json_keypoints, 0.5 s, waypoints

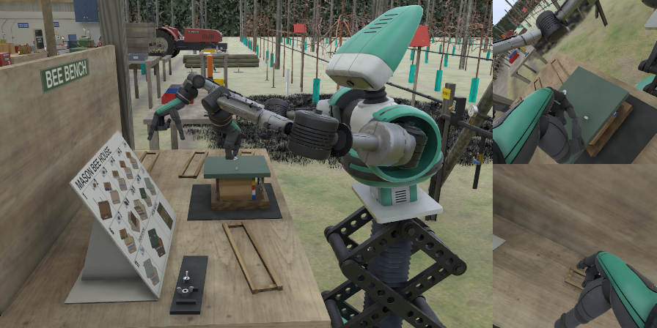R 709 -223 173, 1 25 -97, 100 -1 0, 69, tips 15 -11 123, 15 102 125, 6 43 75, -10 40 66, -21 39 60. L 482 4 159, 1 0 -100, 28 96 0, 6, tips 17 -31 107, 18 -61 108, 6 -44 68, -10 -42 60, -22 -41 54. Base. Camera 500 1271 547, -4 -95 -30, -100 5 0
{"right": {"points": [708.4, -253.0, 288.7, 664.7, -222.0, 172.6, 753.3, -223.3, 172.7], "thumb": [15.0, -10.8, 123.3], "index": [15.2, 102.3, 124.9], "middle": [6.2, 43.4, 74.5], "ring": [-9.7, 39.8, 66.4], "little": [-21.5, 39.1, 60.0]}, "left": {"points": [481.7, 4.6, 279.0, 486.0, 16.7, 158.9, 478.6, -8.3, 159.0], "thumb": [17.5, -31.3, 106.8], "index": [18.4, -60.9, 107.9], "middle": [6.2, -44.0, 67.5], "ring": [-9.7, -41.8, 60.2], "little": [-21.6, -40.7, 54.0]}, "base": [0.0, 0.0, 0.000]}

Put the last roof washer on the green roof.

{"right": {"points": [706.8, -252.4, 288.7, 664.9, -221.2, 172.0, 753.3, -222.9, 173.2], "thumb": [14.9, -10.8, 123.3], "index": [15.2, 104.0, 124.9], "middle": [6.4, 43.1, 74.7], "ring": [-9.8, 39.8, 66.3], "little": [-21.3, 39.2, 60.0]}, "left": {"points": [477.0, -8.3, 269.0, 481.0, 1.5, 148.9, 474.4, -20.6, 149.1], "thumb": [17.4, -32.4, 105.8], "index": [19.0, -57.5, 106.1], "middle": [6.3, -44.1, 66.8], "ring": [-9.8, -41.9, 60.3], "little": [-21.1, -40.8, 53.7]}, "base": [0.7, 0.0, 0.000]}
